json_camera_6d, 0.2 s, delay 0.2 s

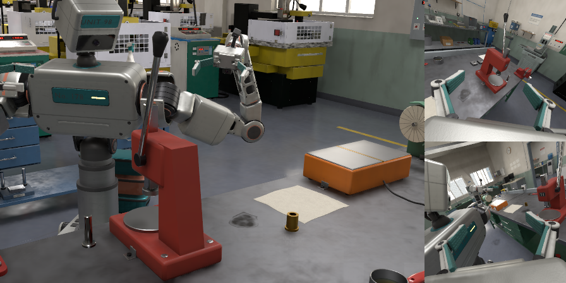R -562 -194 1503, 98 8 18, 12 46 -88, 144. L 16 -207 1550, -27 53 -80, -96 -17 21, 144. Camera 1493, 3 -96 -28
{"right": {"position": [-0.562, -0.194, 1.503], "rotation": [0.150, -0.884, -0.443, 0.122, 0.461, -0.879], "gripper": 0.144}, "left": {"position": [0.016, -0.207, 1.550], "rotation": [0.023, -0.827, -0.561, -0.962, -0.171, 0.213], "gripper": 0.144}}

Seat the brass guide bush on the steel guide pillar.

{"right": {"position": [-0.562, -0.194, 1.503], "rotation": [0.150, -0.884, -0.443, 0.122, 0.461, -0.879], "gripper": 0.144}, "left": {"position": [0.024, -0.194, 1.545], "rotation": [0.025, -0.823, -0.568, -0.964, -0.170, 0.204], "gripper": 0.130}}
